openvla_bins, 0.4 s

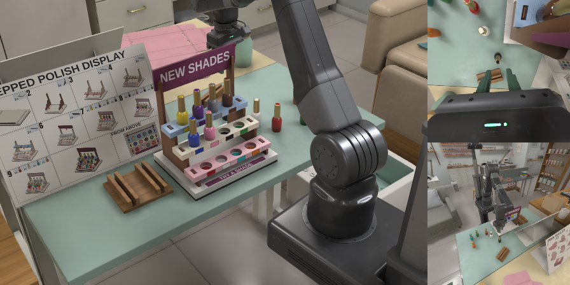R 36 -229 1572, 2 80 59, -72 43 -55, 33. Base. Camera 921, -3 -81 -58

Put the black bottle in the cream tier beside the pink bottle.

130 164 159 126 128 124 77 128 128 128
